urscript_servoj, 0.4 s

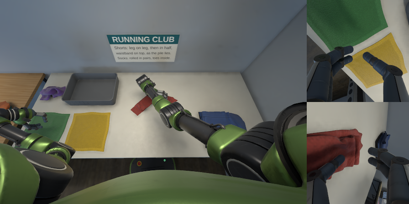R joints -23 35 44 -15 -92 131, 567 -142 848, -25 -82 -51, -15 -49 86, 48, tips 0 -36 145, 12 29 147, -12 29 146. L joints 59 27 85 44 -115 95, 407 636 966, 0 0 -100, 72 -69 0, 20, tips 0 19 145, 12 -18 147, -12 -18 147. Torso joints 667. Base. Camera 99 -4 1655, 48 -6 -88, -11 -99 0
servoj([-0.4039, 0.6152, 0.7665, -0.2590, -1.5989, 2.2928]) # right
rq_move(157) # right
set_thumb([0.000, -0.036, 0.145]) # right
set_index([0.012, 0.029, 0.147]) # right
set_middle([-0.012, 0.029, 0.146]) # right
servoj([1.0374, 0.4769, 1.4909, 0.7688, -2.0139, 1.6611]) # left
rq_move(215) # left
set_thumb([0.000, 0.019, 0.145]) # left
set_index([0.012, -0.018, 0.147]) # left
set_middle([-0.012, -0.018, 0.147]) # left
set_torso([0.667])
set_base([0.000, 0.000, 0.0000])

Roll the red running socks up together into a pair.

servoj([-0.3344, 0.4656, 1.1570, -0.0308, -1.6389, 2.2016]) # right
rq_move(141) # right
set_thumb([0.000, -0.038, 0.145]) # right
set_index([0.012, 0.035, 0.147]) # right
set_middle([-0.012, 0.034, 0.146]) # right
servoj([1.0375, 0.4763, 1.4923, 0.7689, -2.0141, 1.6614]) # left
set_index([0.012, -0.017, 0.147]) # left
set_base([0.000, 0.000, -0.0001])
